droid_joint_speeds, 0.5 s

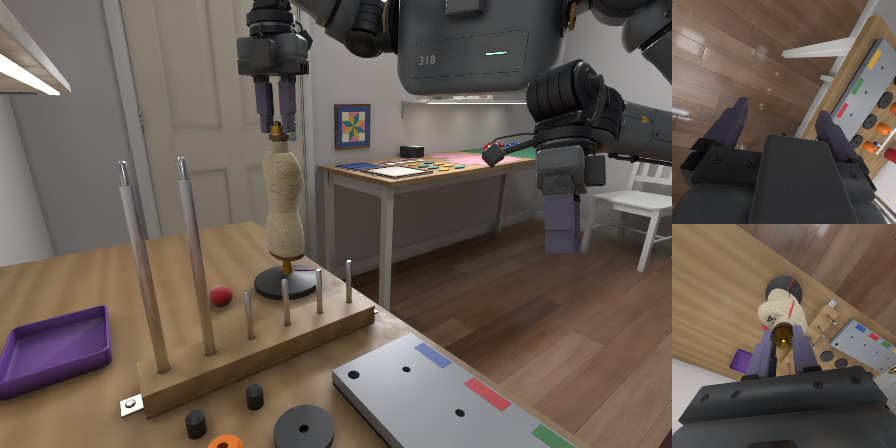R joints 121 36 -115 115 -74 20 147, 442 -178 279, 0 0 -100, -32 95 0, 25. L joints -1 43 -43 142 30 -108 111, 329 224 123, 31 18 -93, 95 -10 30, 94. Torso joints 425. Base. Camera 860 217 297, -78 -54 -31, -56 83 -2

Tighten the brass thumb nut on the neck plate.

[0.00, 0.00, 0.00, 0.00, 0.00, 0.00, -0.02, 0.58, 0.00, 0.00, 0.00, 0.00, 0.00, 0.00, -0.01, 0.00, 0.000, 0.000, 0.000, 0.000]
